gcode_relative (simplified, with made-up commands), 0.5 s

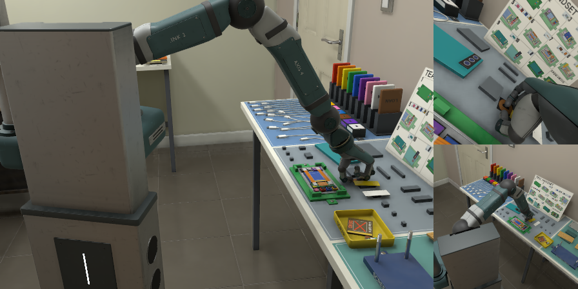R 295 -595 -4, 3 3 -100, 30 -95 -2, 3, tips 18 34 105, 18 60 106, 6 44 65. Base. Camera -829 -454 573, 90 21 -38, 21 -98 -3

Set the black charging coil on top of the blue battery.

G91 G1 X0.1 Y-0.2 Z1.2 A0.2 B-0.2 C0.1 S10.4
M100 (index) -0.3 2.5 0.1
M100 (middle) 0.0 0.8 2.0
